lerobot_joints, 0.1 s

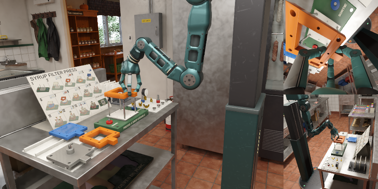R joints -9 -2 133 1 -90 -170, 395 69 153, 1 13 -99, -100 -3 -1, 26, tips 0 -22 152, 18 11 152, -18 11 152. Torso joints 830. Base. Camera -231 902 435, 53 -80 -27, -84 -54 -4
{"j1.pos": -8.8, "j2.pos": -1.6, "j3.pos": 133.1, "j4.pos": 0.9, "j5.pos": -90.2, "j6.pos": -170.0, "grip.pos": 18, "thumb_x.pos": 0.0, "thumb_y.pos": -21.8, "thumb_z.pos": 152.3, "index_x.pos": 18.5, "index_y.pos": 10.7, "index_z.pos": 152.1, "middle_x.pos": -18.2, "middle_y.pos": 10.5, "middle_z.pos": 151.9, "t1.pos": 829.9, "forward.pos": 0.0, "left.pos": 0.0, "turn_left.pos": 0.0}

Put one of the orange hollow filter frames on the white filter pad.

{"j1.pos": -8.8, "j2.pos": -2.6, "j3.pos": 132.0, "j4.pos": 0.9, "j5.pos": -88.0, "j6.pos": -170.0, "grip.pos": 8, "thumb_x.pos": 0.0, "thumb_y.pos": 10.0, "thumb_z.pos": 133.0, "index_x.pos": -16.5, "index_y.pos": -13.3, "index_z.pos": 123.1, "middle_x.pos": 16.8, "middle_y.pos": -10.5, "middle_z.pos": 124.8, "t1.pos": 830.0, "forward.pos": 0.0, "left.pos": 0.0, "turn_left.pos": 0.0}
